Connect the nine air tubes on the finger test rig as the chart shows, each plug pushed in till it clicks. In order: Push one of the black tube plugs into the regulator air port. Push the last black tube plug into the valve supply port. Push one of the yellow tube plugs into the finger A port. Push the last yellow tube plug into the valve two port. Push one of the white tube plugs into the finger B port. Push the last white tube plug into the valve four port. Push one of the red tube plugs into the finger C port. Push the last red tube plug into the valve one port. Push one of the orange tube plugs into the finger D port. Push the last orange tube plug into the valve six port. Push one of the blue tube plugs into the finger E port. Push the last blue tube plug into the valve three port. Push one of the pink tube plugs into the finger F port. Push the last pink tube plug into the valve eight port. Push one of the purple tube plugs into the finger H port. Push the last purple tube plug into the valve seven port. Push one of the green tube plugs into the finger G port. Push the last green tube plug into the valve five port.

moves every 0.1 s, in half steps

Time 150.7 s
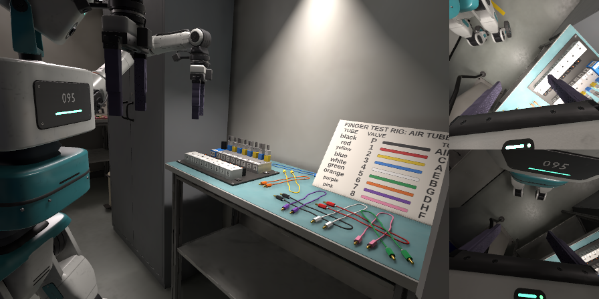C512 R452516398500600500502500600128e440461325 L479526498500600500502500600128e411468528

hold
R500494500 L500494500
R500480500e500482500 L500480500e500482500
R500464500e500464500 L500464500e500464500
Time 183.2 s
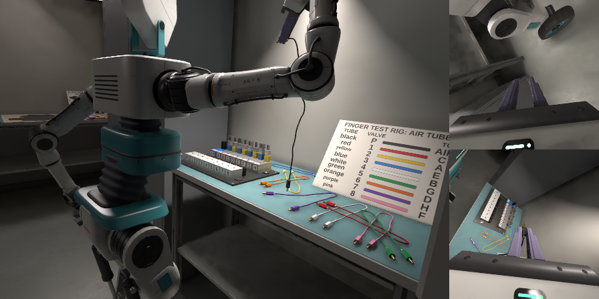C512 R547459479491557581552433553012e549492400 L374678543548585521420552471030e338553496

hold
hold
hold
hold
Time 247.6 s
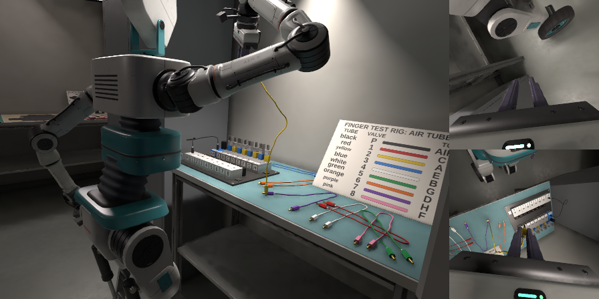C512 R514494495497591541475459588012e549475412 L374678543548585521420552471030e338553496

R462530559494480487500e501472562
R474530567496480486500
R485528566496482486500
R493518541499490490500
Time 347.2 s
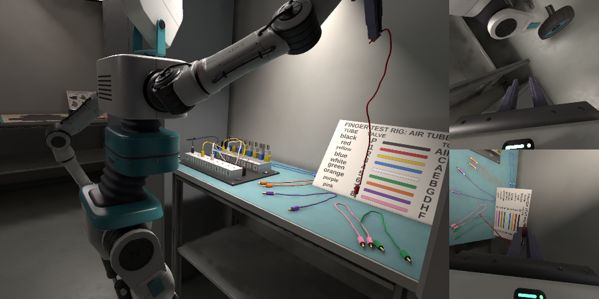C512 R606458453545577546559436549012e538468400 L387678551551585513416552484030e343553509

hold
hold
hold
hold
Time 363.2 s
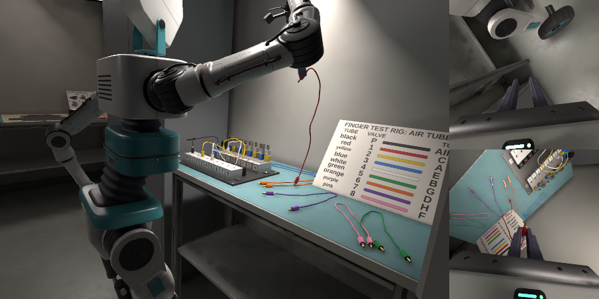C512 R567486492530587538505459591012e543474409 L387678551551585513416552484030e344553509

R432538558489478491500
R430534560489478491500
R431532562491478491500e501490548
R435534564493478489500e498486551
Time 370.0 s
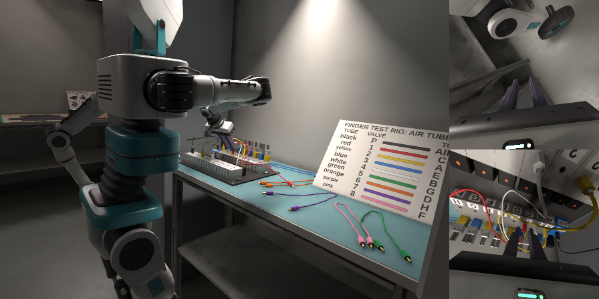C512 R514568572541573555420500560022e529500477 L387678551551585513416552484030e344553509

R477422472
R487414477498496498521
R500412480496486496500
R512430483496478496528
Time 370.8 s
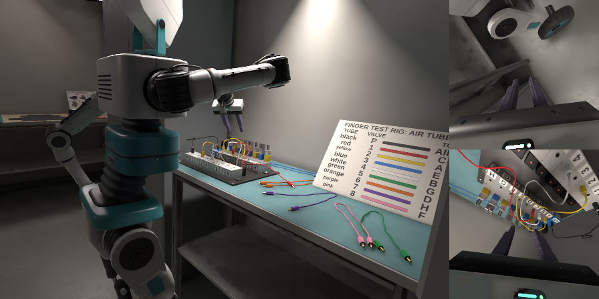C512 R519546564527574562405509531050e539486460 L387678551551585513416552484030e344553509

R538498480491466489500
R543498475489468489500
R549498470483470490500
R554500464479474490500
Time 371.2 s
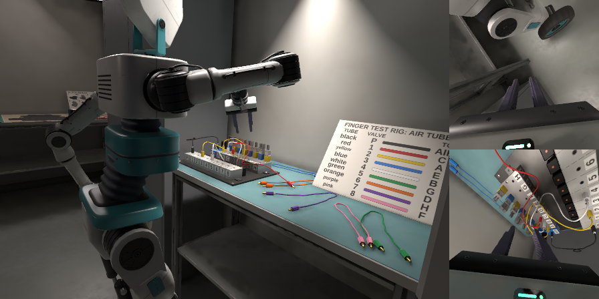C512 R528545559519578560402518508050e544485449 L387678551551585513416552484030e344553509

R556504457473478491500
R553506454469482491500
R551508452467484494500e497486494
R549514450468484498500e498490496
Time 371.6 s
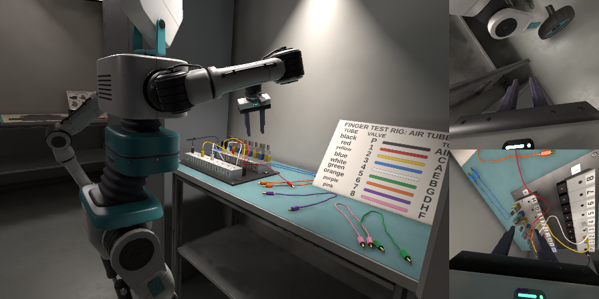C512 R541547547515590542404523487050e544483445 L387678551551585513416552484030e344553509

R548518446468484502500
R546520444468484500500
R544522443468482498500
R540524445465484496500
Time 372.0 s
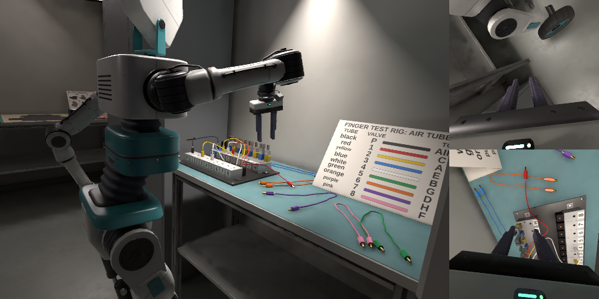C512 R551552535511597520407517469050e545484446 L387678551551585513416552484030e344553509

R538522447467486494500
R535518452467486490500
R533516454466488488500e487492528
R531514456468488488500e486488532
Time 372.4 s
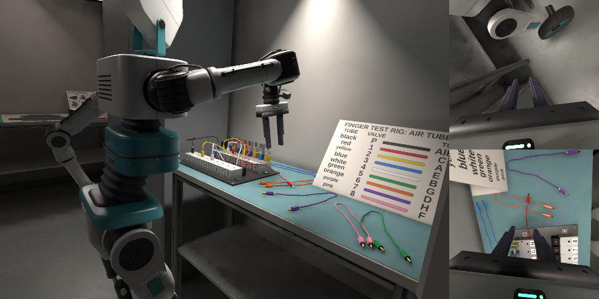C512 R559556524517598497412514456050e543484451 L387678551551585513416552484030e344553509

R529512458468490486500
R528510461468490486500
R526510461466490486500
R526510461466490486500
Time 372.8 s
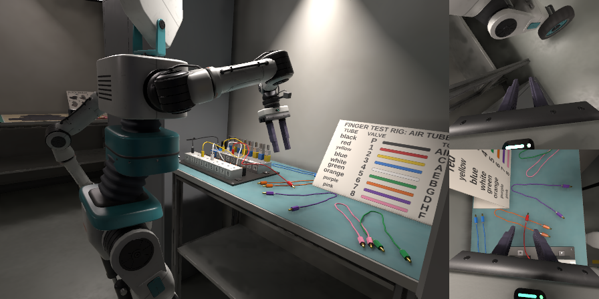C512 R565558515529592475417511445050e540483457 L387678551551585513416552484030e343553509

R526510463468492486500
R528510461468492486500
R526510461468490486500
R526514461468490486500
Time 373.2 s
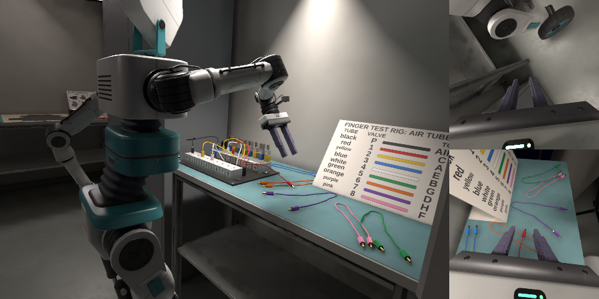C512 R571560507541580456422505438050e537486464 L387678551551585513416552484030e343553509

R528526461468490486500
R524546467473492489500e491534525
R516568480485494492500e493540525
R507562491494498497500
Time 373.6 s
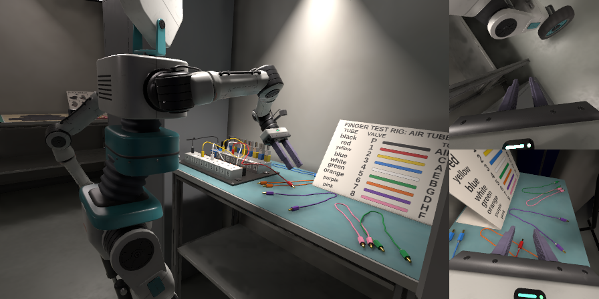C512 R575572500549568446426500433050e535493469 L387678551551585513416552484030e344553509

R502530498
hold
R498500500
hold
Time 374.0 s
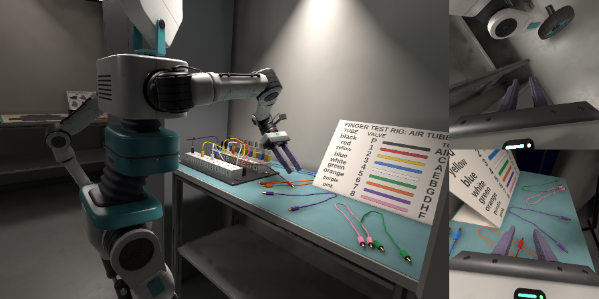C512 R575574500549568445426500433050e535496470 L387678551551585513416552484030e344553509

hold
R495524509509510505474
R490546515516518512500
R490552517516518512500
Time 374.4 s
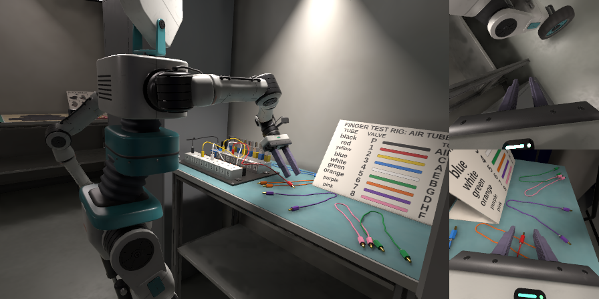C512 R574580502540575447420500440050e535499470 L387678551551585513416552484030e344553509

R492546515513514509500
R493538511509508505500
R497530506
R500518504
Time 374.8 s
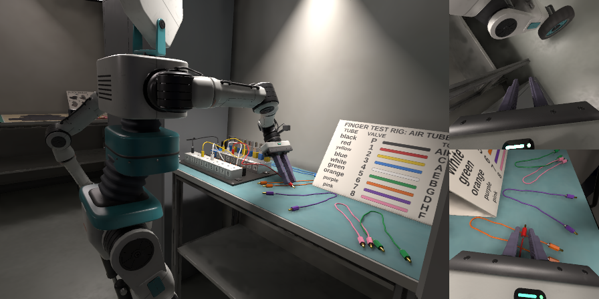C512 R573588505534579448417500445024e534506472 L387678551551585513416552484030e344553509

hold
R500500500
R500500500500500500475
hold
R500502500
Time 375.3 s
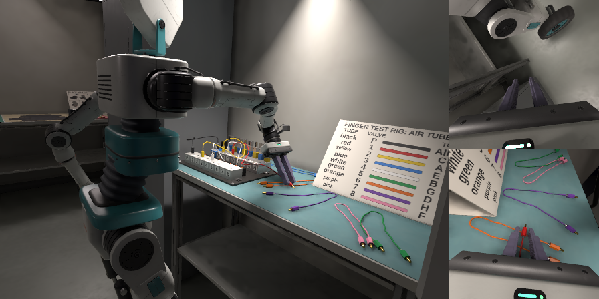C512 R573588505534578448417500445024e533506472 L387678551551585513416552484030e344553509

hold
hold
hold
hold
hold
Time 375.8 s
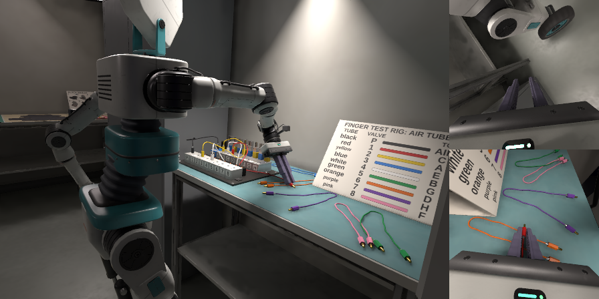C512 R573588505534578448417500445012e533506472 L387678551551585513416552484030e344553509

R493464505511498505500
R479426510519496510500e533424450
R463410514525494511500e531414440
R448416520526490513500e523426439
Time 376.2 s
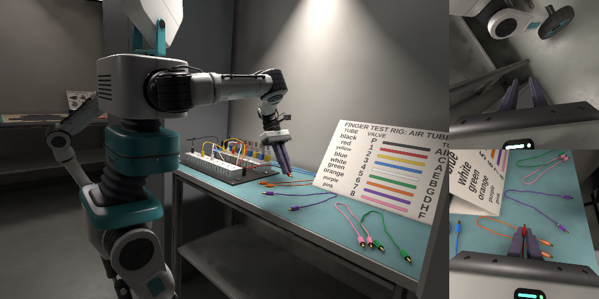C512 R569578506532584457418502442012e539493463 L387678551551585513416552484030e344553509

R444426524530488513500e521440435
R444434524532488512500e519452433
R448442524534488512500e517464434
R450446524534488512500e515474434
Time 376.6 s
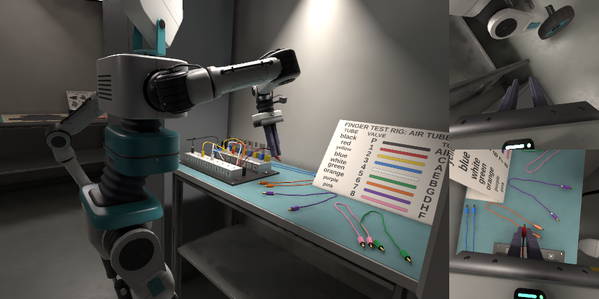C512 R556561512527595485424511436012e543482449 L387678551551585513416552484030e344553509

R450446524534490512500e511478436
R450444524535492510500
R446438524537494510500
R443434527537496510500
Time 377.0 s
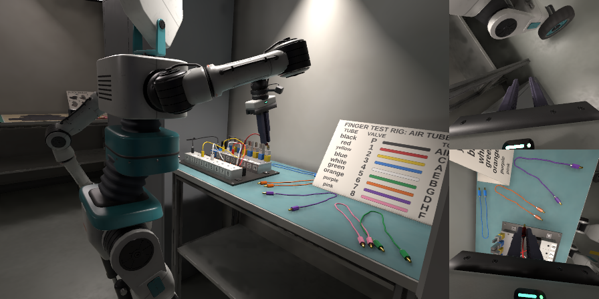C512 R545548517520597513427523435012e545478435 L387678551551585513416552484030e344553509

R439428527535500508500
R437422529535504504500
R433420532534506502500e489470477
R430422536532510500500e483460496
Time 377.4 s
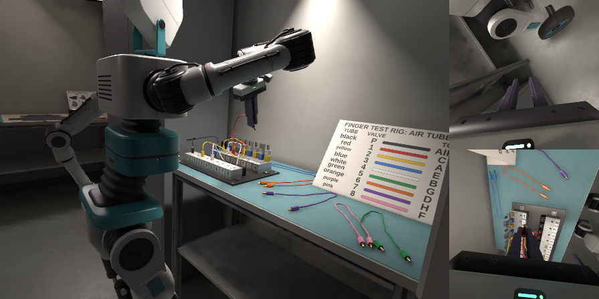C512 R531531524517591539425538446012e544474427 L387678551551585513416552484030e344553509

R427436549526514497500
R426454561520516496500
R426472571514520496500
R428486577510524497500e446454605
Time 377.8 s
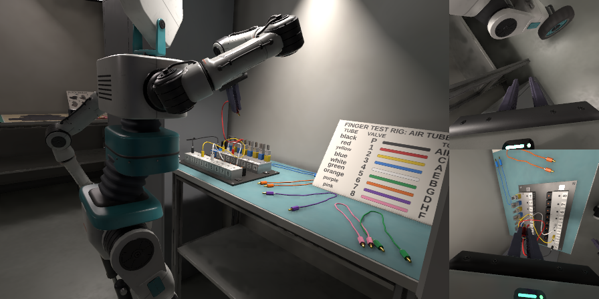C512 R514520536526583549420547462012e538464440 L387678551551585513416552484030e344553509

R431490580510524499500e436462606
R429492581510524501500e433476598
R429494581515520508500e439490585
R427494583520516516500e452502570
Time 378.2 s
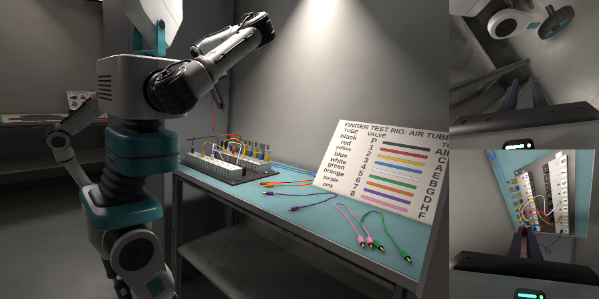C512 R498518554533580550414548481012e523458462 L387678551551585513416552484030e343553509

R428494579523512524500e466512554
R432494574523508528500e478520541
R437494568524504531500e491524531
R443496561522504534500e499526524
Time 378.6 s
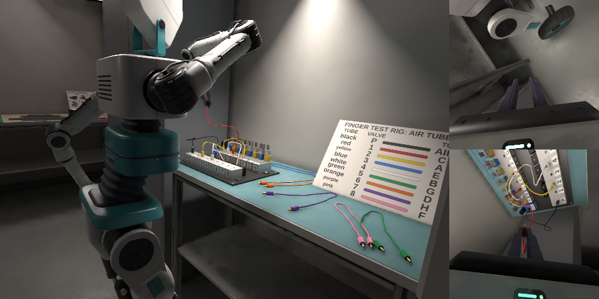C512 R483517570522576561405532495012e516462472 L387678551551585513416552484030e344553509

R446504553520504534500
R445516545516504534500
R447544528510506535500
R449574510502508536500
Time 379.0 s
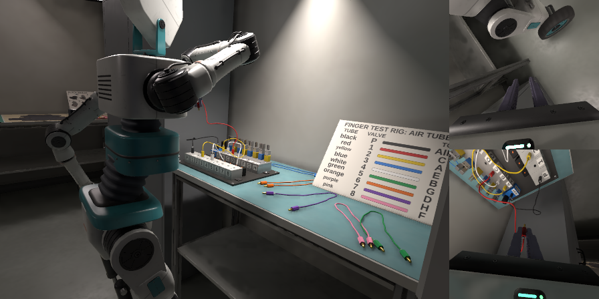C512 R470522580505573568400506502012e517470478 L387678551551585513416552484030e344553509

R453592493498510534500e514550517
R463598478493512529500e512544513
R485590453489516513500
R508580431488520499500
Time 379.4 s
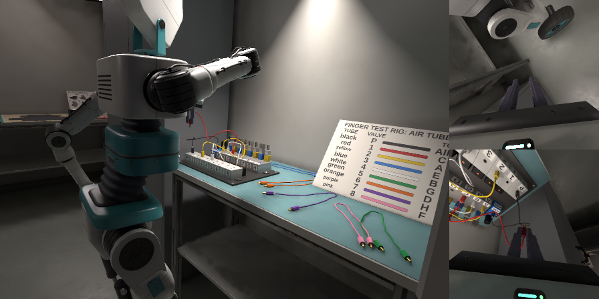C512 R463543575498576565402487512012e519479481 L387678551551585513416552484030e344553509

R527568420488520487500
R539562423488518481500
R536568446490514485500e494502505
R525574471495508491500e491516513
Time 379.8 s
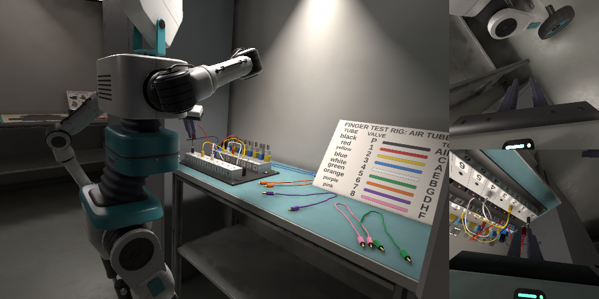C512 R470558559514580559403498525012e520479481 L387678551551585513416552484030e344553509

R522562497
R524544515
R518524514500500500500
hold
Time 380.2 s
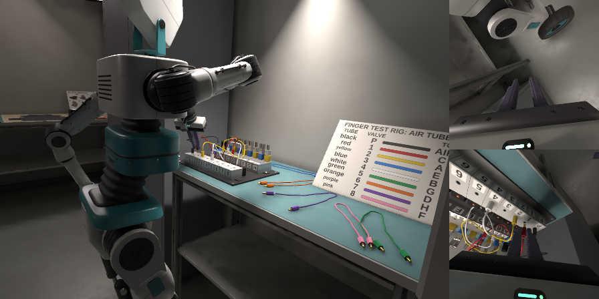C512 R474568561516580558404500527012e520484482 L387678551551585513416552484030e344553509

hold
hold
hold
hold
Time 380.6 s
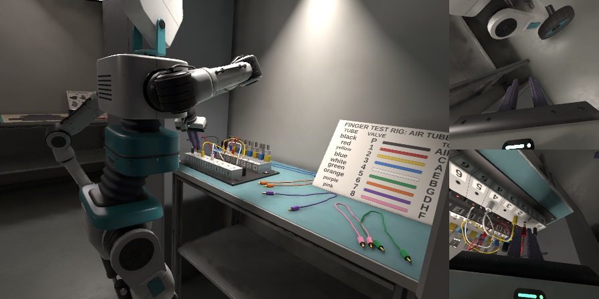C512 R474568561516580558404500527012e520484482 L387678551551585513416552484030e344553509

hold
hold
hold
hold
R500504502
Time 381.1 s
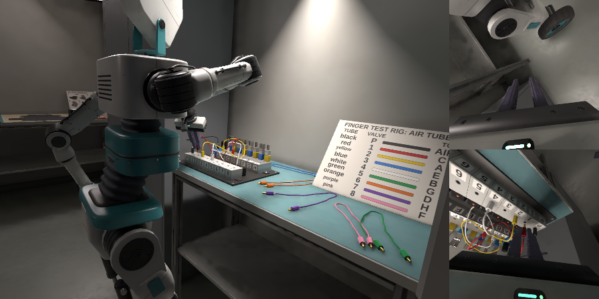C512 R474568561516580558404500527012e520484482 L387678551551585513416552484030e344553509

R500508504
R500510502
R500510502
R500510502
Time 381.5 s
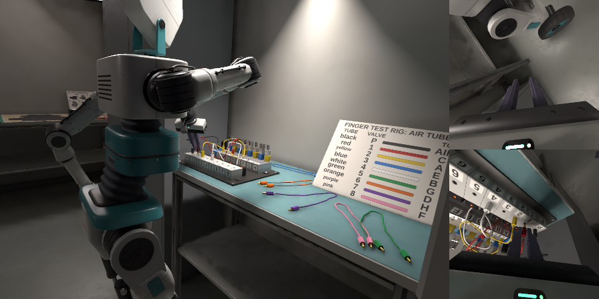C512 R474570561516580558404500527012e520486483 L387678551551585513416552484030e344553509

R500508502
R500504504
R501504506
R500506504
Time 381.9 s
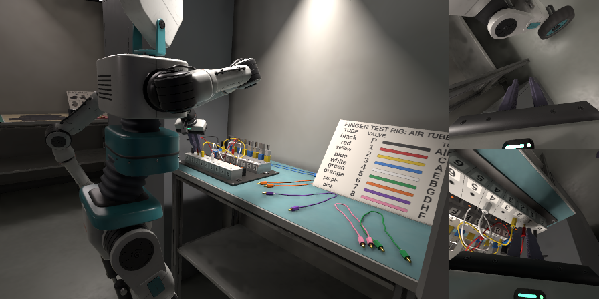C512 R474572562516580558404500527012e520487483 L387678551551585513416552484030e344553509

R500506500
R500506498
R500508498
R500506498500500500500
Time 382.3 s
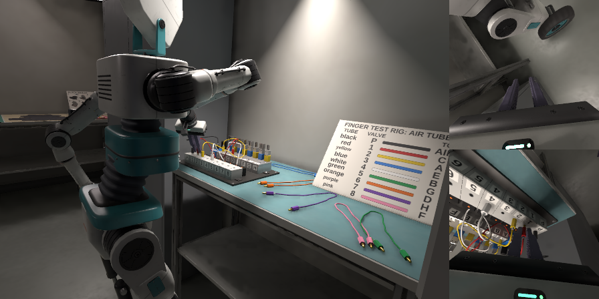C512 R474572562516579558404500527012e520488484 L387678551551585513416552484030e344553509

hold
hold
R500512498
R500520498
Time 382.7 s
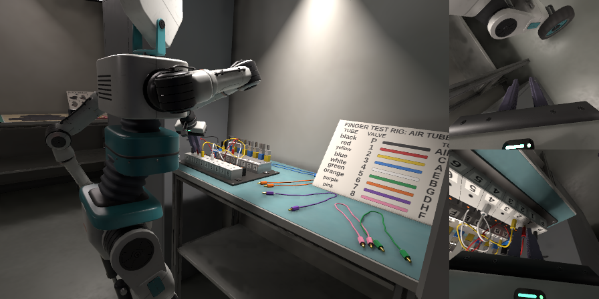C512 R474573562516579559404500527012e520488484 L387678551551585513416552484030e344553509

R500524498
R500526498
R500530498e493508507
R500528500
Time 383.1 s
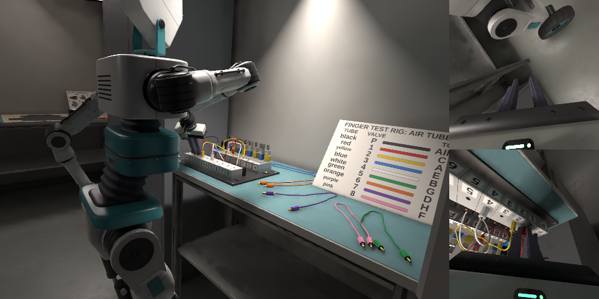C512 R474575562517578560404500527012e519489484 L387678550551585513416552484030e344553509

R500528498
hold
hold
R500518498
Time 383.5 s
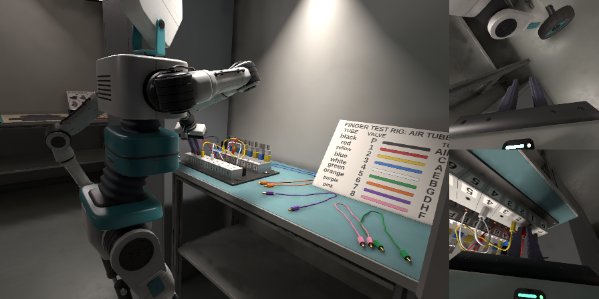C512 R474575562517578560404500527012e519489484 L387678550551585513416552484030e344553509

R498508498
R498502498
R498496498
hold
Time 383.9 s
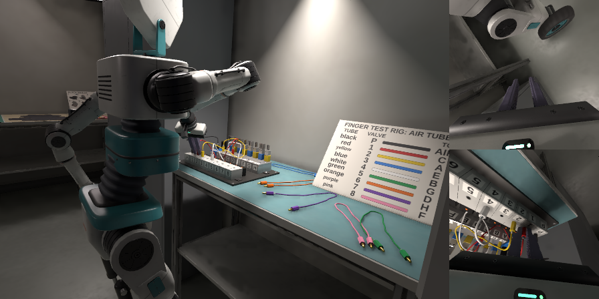C512 R475575562516580558404500527012e519489484 L387678551551585513416552484030e343553509

hold
R498496498500500500510
hold
hold
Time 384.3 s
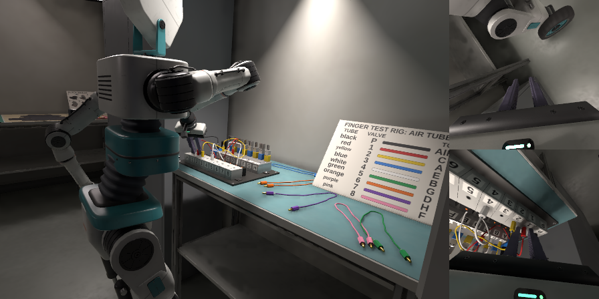C512 R474574562516580558404500527022e519489484 L387678551551585513416552484030e343553509

R500496498
R499486492
R496462478
R493438471
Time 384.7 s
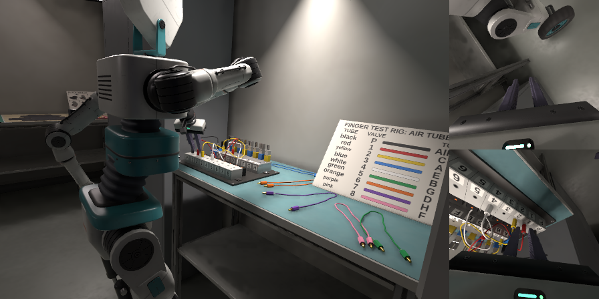C512 R474568559516580558404500527022e520486483 L387678551551585513416552484030e343553509

R493420473e505446475
R503414471494504501500e507442469
R520420467488512503500e512448464
R536442464483518506503
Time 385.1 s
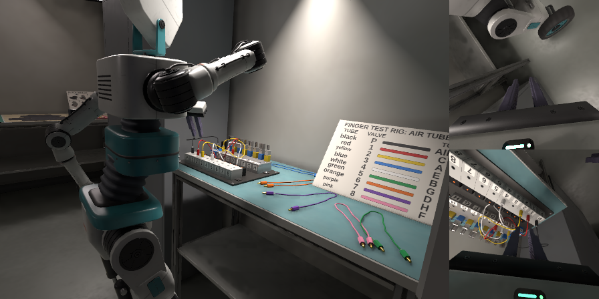C512 R476551552518583553405500532022e522474476 L387678551551585513416552484030e344553509

R548474462477522509500
R554498464475524511505
R554506464475524513500
R554508462475524513500
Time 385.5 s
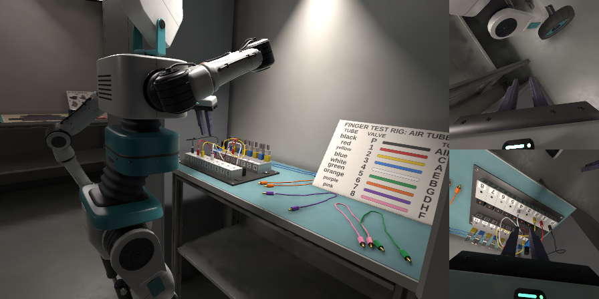C512 R488550543518593533413500549027e527473470 L387678551551585513416552484030e344553509

R554508462476526515500
R552508462478526515505e521508475
R552506462478524515500
R550504462480524516500
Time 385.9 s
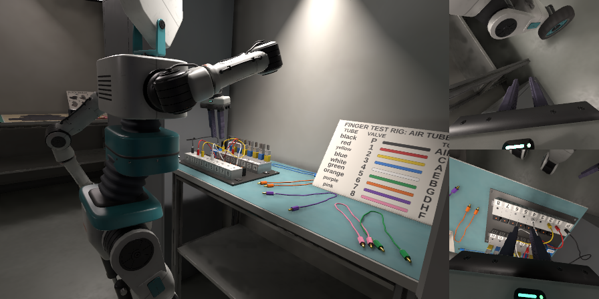C512 R499551535511598514423500564032e533476465 L387678551551585513416552484030e344553509

R550506462480526518500
R550508462480526518504
R548508464482524518500
R548510464482524520500
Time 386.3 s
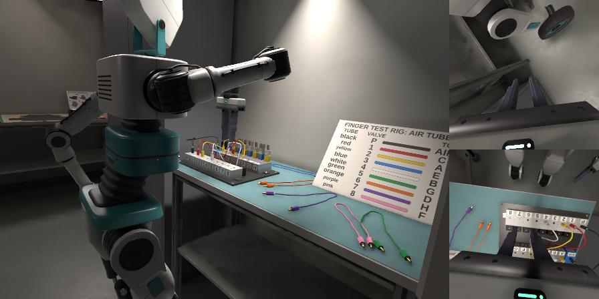C512 R510553527497600498437500578036e538481459 L387678551551585513416552484030e343553509

R548514466482524522500
R546516466484524522505e517522476
R544516467486524522500
R544516467486524522500
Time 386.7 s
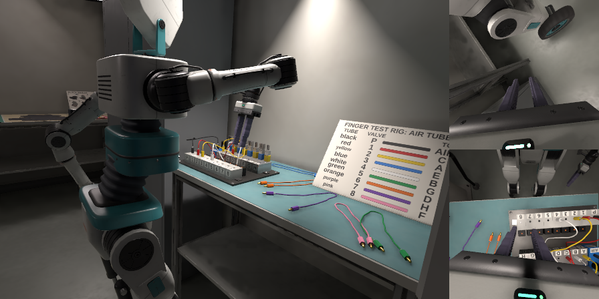C512 R520556519478597489453500588041e543487453 L387678551551585513416552484030e344553509

R545516471489524523500
R545514471491526523504
R545514469491524525500
R545514471491524525500
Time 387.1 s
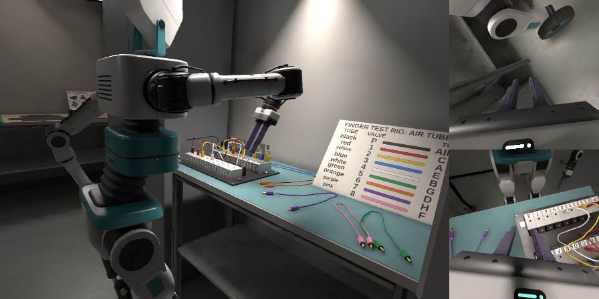C512 R531559513458590488471499596045e546494448 L387678551551585513416552484030e344553509

R545514473493524525500
R545520473495524525504
R545532473495524525500
R536550480496520521500
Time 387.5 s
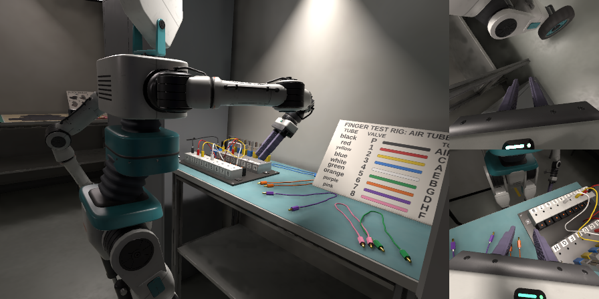C512 R541565507439579494489500599049e547503445 L387678551551585513416552484030e344553509

R521570490497512512500e495540507
R509564495498504504500
R504532498
hold
